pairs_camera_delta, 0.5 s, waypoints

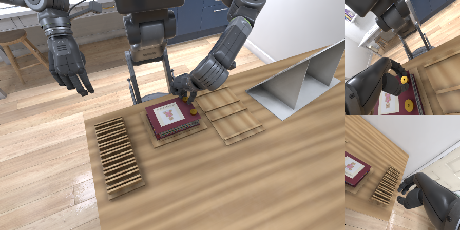R -245 -80 520, 0 62 79, 32 74 -58, 10, tips 15 34 124, 24 59 125, 7 59 125, -10 40 66, -22 39 60. L 50 -64 678, -1 61 79, 56 66 -50, 20, tips 15 -28 125, 24 -62 126, 7 -64 125, -10 -42 58, -21 -41 52. Base. Camera 556, 0 -62 -79

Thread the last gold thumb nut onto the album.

R: position x=+1 y=+0 z=+0 rotation rx=-0.1 ry=-0.1 rz=+0.0 grip=-1 thumb thumb_x=+1 thumb_y=+0 thumb_z=+0 middle middle_x=+0 middle_y=+1 middle_z=+0 ring ring_x=+0 ring_y=+0 ring_z=+0 little little_x=+0 little_y=-1 little_z=-1 | L: position x=+1 y=-1 z=+0 rotation rx=+0.0 ry=-38.3 rz=-48.2 grip=+8 thumb thumb_x=+0 thumb_y=+3 thumb_z=+0 index index_x=+0 index_y=-6 index_z=+0 middle middle_x=+0 middle_y=-3 middle_z=+0 ring ring_x=+0 ring_y=+1 ring_z=+3 little little_x=+0 little_y=+1 little_z=+2 | base forward=+0 left=+0 turn_left=+0.0
